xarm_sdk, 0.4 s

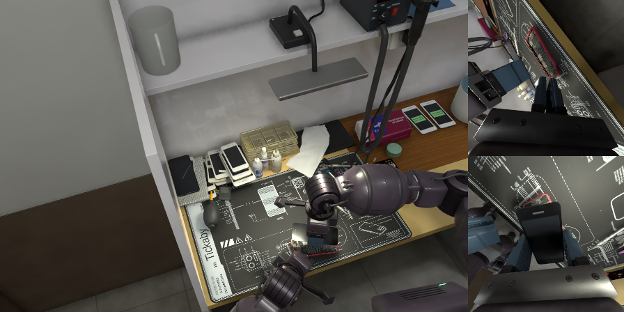R 667 -19 78, -4 3 -100, 89 -45 -5, 56. L 611 52 72, 56 -52 -64, -16 69 -70, 5. Camera 171 294 1080, 63 -14 -76, -30 -95 -7
right.set_servo_cartesian([667.1, -18.6, 78.4, -177.2, -0.4, 63.0])
right.set_gripper_position(506)
left.set_servo_cartesian([610.9, 52.0, 72.0, -132.6, 17.8, -148.2])
left.set_gripper_position(43)

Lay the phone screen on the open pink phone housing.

right.set_servo_cartesian([664.6, -20.2, 37.9, -179.6, 0.5, 78.6])
right.set_gripper_position(487)
left.set_servo_cartesian([609.4, 49.1, 60.1, -140.5, 16.9, -149.5])
left.set_gripper_position(0)
